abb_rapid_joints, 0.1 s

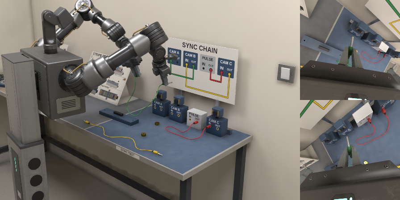R joints 127 28 -121 105 -54 8 -3, 601 -178 1093, 39 16 -91, -9 -97 -21, 12. L joints 132 0 -122 102 -56 11 40, 562 32 1095, 42 0 -91, 44 -87 21, 12. Torso joints 723. Base. Camera -672 -1846 1745, 54 77 -34, 82 -58 0
T_ROB_R: MoveAbsJ [127.1,27.5,-121.1,105.4,-54.1,7.5,-3.3], vmax, fine, tool0;
T_ROB_R: g_MoveTo 12.3;
T_ROB_L: MoveAbsJ [132.1,0.1,-121.6,102.2,-55.8,10.5,39.6], vmax, fine, tool0;
T_ROB_L: g_MoveTo 12.5;
Set_torso [723.1];
Set_base [0.0,0.0,0.0];

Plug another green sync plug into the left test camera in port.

T_ROB_R: MoveAbsJ [120.2,29.0,-122.4,101.2,-46.9,6.8,-17.2], vmax, fine, tool0;
T_ROB_R: g_MoveTo 0.0;
T_ROB_L: MoveAbsJ [125.8,1.8,-125.1,101.2,-48.0,3.3,28.8], vmax, fine, tool0;
T_ROB_L: g_MoveTo 0.5;
